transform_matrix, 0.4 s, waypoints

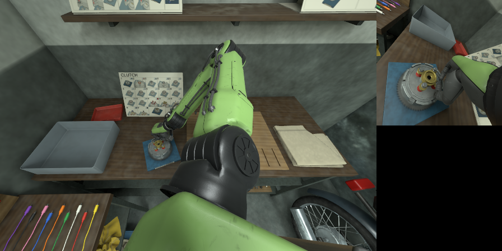R 369 -350 94, -1 0 -100, 100 10 -1, 5, tips 18 33 106, 18 61 108, 6 44 74, -10 40 66. Base. Head -66 52. Camera 79 -70 699, 25 -56 -79, -91 -41 0
matrix: -0.099 0.995 -0.006 0.369 0.995 0.099 0.001 -0.350 0.001 -0.006 -1.000 0.094; gripper: 0.005; thumb: 0.018 0.033 0.106; index: 0.018 0.061 0.108; middle: 0.006 0.044 0.074; ring: -0.010 0.040 0.066
base: 0.000 0.000 0.000
head: -1.153 0.909

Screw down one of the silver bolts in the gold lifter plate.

matrix: -0.419 0.906 0.050 0.371 0.895 0.422 -0.141 -0.349 -0.149 -0.014 -0.989 0.094; thumb: 0.018 0.032 0.106
